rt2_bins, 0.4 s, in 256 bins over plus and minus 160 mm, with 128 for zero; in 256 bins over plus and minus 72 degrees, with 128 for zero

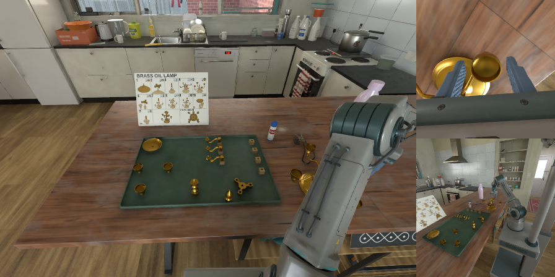R 467 -444 1007, -1 5 -100, -74 -67 -3, 56. Base. Camera 8 149 1541, 76 0 -65, -1 -100 0

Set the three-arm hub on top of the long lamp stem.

0 128 137 169 128 128 128 124 128 128 128
